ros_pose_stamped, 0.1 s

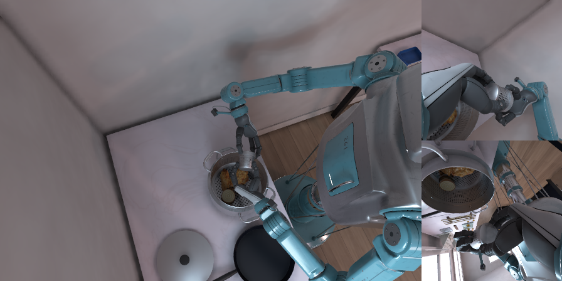R 416 -33 330, 0 100 -1, -74 -1 -67, 52, tips 13 14 124, 22 81 126, 4 82 126. L 417 15 332, 0 -100 1, -94 0 35, 43, tips 20 -18 124, 21 -75 125, 4 -77 125. Base. Camera 513 338 1380, 3 -36 -93, -100 -8 0
right_pose: {position: {x: 0.4162, y: -0.0327, z: 0.3298}, orientation: {x: -0.648, y: 0.287, z: 0.288, w: 0.644}}
right_gripper: {position: 0.0518}
right_thumb: {thumb_x: 0.0134, thumb_y: 0.0145, thumb_z: 0.1242}
right_index: {index_x: 0.0219, index_y: 0.0807, index_z: 0.1256}
right_middle: {middle_x: 0.0042, middle_y: 0.0819, middle_z: 0.1257}
left_pose: {position: {x: 0.4171, y: 0.0151, z: 0.3323}, orientation: {x: 0.578, y: -0.403, z: 0.406, w: 0.582}}
left_gripper: {position: 0.0432}
left_thumb: {thumb_x: 0.0204, thumb_y: -0.0178, thumb_z: 0.1244}
left_index: {index_x: 0.0211, index_y: -0.0752, index_z: 0.1254}
left_middle: {middle_x: 0.0036, middle_y: -0.0766, middle_z: 0.1255}
base: {forward: 0.0000, left: 0.0000, turn_left: 0.000}

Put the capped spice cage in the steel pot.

right_pose: {position: {x: 0.4168, y: -0.0330, z: 0.3309}, orientation: {x: -0.645, y: 0.289, z: 0.289, w: 0.646}}
right_gripper: {position: 0.0372}
right_thumb: {thumb_x: 0.0186, thumb_y: 0.0384, thumb_z: 0.1202}
right_index: {index_x: 0.0203, index_y: 0.0644, index_z: 0.1235}
right_middle: {middle_x: 0.0047, middle_y: 0.0717, middle_z: 0.1242}
left_pose: {position: {x: 0.4175, y: 0.0153, z: 0.3288}, orientation: {x: 0.581, y: -0.401, z: 0.404, w: 0.583}}
left_gripper: {position: 0.0286}
left_thumb: {thumb_x: 0.0174, thumb_y: -0.0228, thumb_z: 0.1244}
left_index: {index_x: 0.0211, index_y: -0.0722, index_z: 0.1254}
left_middle: {middle_x: 0.0036, middle_y: -0.0746, middle_z: 0.1255}
base: {forward: 0.0000, left: -0.0001, turn_left: 0.000}
